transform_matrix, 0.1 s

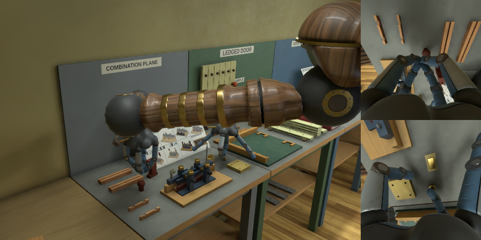R 780 -146 42, -13 17 -98, 58 -79 -21, 56, tips 0 -38 168, 145 0 159, 0 38 169, -145 0 158. L 771 303 113, 0 0 -100, 63 78 0, 5, tips 0 13 177, 12 -1 179, -1 -12 178, -12 0 178. Base. Camera -248 854 728, 76 -55 -33, -58 -81 1
right matrix: 0.806 0.577 -0.131 0.780 0.591 -0.789 0.168 -0.146 -0.006 -0.213 -0.977 0.042; gripper: 0.056; thumb: 0.000 -0.038 0.168; index: 0.145 0.000 0.159; middle: 0.000 0.038 0.169; ring: -0.145 0.000 0.158
left matrix: -0.780 0.625 0.000 0.771 0.625 0.780 0.001 0.303 0.000 0.001 -1.000 0.113; gripper: 0.005; thumb: 0.000 0.013 0.177; index: 0.012 -0.001 0.179; middle: -0.001 -0.012 0.178; ring: -0.012 0.000 0.178
base: 0.000 0.000 0.000

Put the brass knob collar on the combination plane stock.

right matrix: 0.807 0.581 -0.109 0.783 0.591 -0.793 0.147 -0.151 -0.001 -0.183 -0.983 0.041; gripper: 0.055; thumb: 0.000 -0.037 0.168; index: 0.146 0.000 0.157
left matrix: -0.797 0.605 -0.001 0.774 0.605 0.797 0.000 0.303 0.001 0.000 -1.000 0.115; gripper: 0.001; thumb: 0.000 0.013 0.178; index: 0.008 -0.002 0.177; middle: 0.000 -0.008 0.176; ring: -0.009 -0.001 0.177
